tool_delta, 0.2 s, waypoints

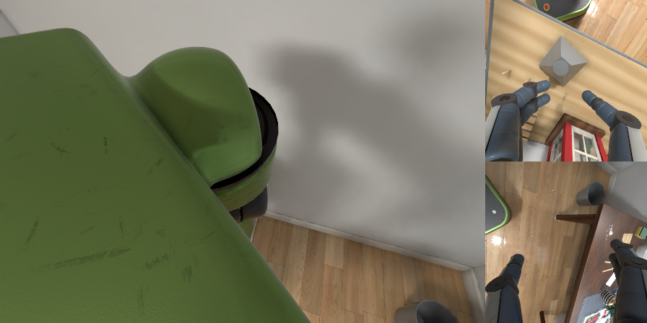R 405 887 -249, 43 90 2, 90 -43 3, 126, tips 0 -75 146, 12 74 147, -12 74 147. L -170 852 459, 3 100 0, -100 3 -3, 47, tips 0 33 145, 12 -32 146, -12 -32 147. Base. Head 68 55. Camera 998, 0 81 58, 100 0 0

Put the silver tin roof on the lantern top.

R501500500500500499500i500500500m500500500 L524488530500500501501t500500500i500499500m500500500 B500500500 E499500
